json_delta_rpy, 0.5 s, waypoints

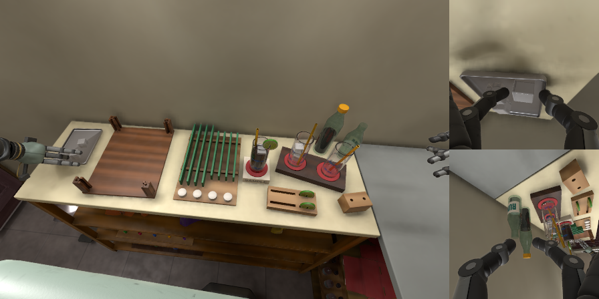R 602 -535 242, 35 60 -72, -87 50 -1, 23, tips 0 -21 145, 23 102 129, 0 20 147, -23 101 130. L 535 732 30, 50 -10 -86, 3 100 -9, 43, tips 0 31 145, 23 -103 129, 0 -30 147, -23 -102 130. Base. Head 8 52. Camera 129 10 722, 61 9 -79, 14 -99 0

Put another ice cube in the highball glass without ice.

{"right": {"position": {"x": 0.2, "y": 0.2, "z": 0.0}, "rotation": {"roll": 0.1, "pitch": 0.0, "yaw": 0.0}, "grip": 0.19, "thumb": {"thumb_x": 0.0, "thumb_y": -0.8, "thumb_z": -0.1}, "index": {"index_x": 0.0, "index_y": -0.3, "index_z": 0.2}, "middle": {"middle_x": 0.0, "middle_y": 0.9, "middle_z": 0.0}, "ring": {"ring_x": 0.0, "ring_y": 1.6, "ring_z": -1.3}}, "left": {"position": {"x": -0.1, "y": -0.2, "z": -0.6}, "rotation": {"roll": -0.1, "pitch": 0.1, "yaw": 0.0}, "grip": 0.29, "thumb": {"thumb_x": 0.0, "thumb_y": -4.7, "thumb_z": -0.1}, "index": {"index_x": 0.0, "index_y": -0.1, "index_z": 0.3}, "middle": {"middle_x": 0.0, "middle_y": 5.0, "middle_z": 0.0}, "ring": {"ring_x": 0.0, "ring_y": -0.2, "ring_z": -0.2}}, "base": {"forward": 0.0, "left": -0.1, "turn_left": 0.0}, "head": {"pan": 0.2, "tilt": -0.1}}
